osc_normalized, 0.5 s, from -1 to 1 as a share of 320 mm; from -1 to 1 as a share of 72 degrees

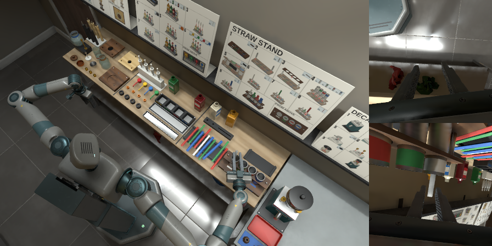R 505 -610 176, 90 40 -19, -41 91 0, 24. L 422 425 85, 0 0 -100, 0 100 0, 55. Base. Camera -37 -578 1488, 40 22 -89, 46 -89 -2

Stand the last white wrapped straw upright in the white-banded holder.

[-0.086, 0.023, 0.134, -0.072, -0.013, 0.090, 0.62, 0.000, 0.000, 0.000, 0.000, 0.000, 0.000, 0.14, 0.000, 0.000, 0.000]
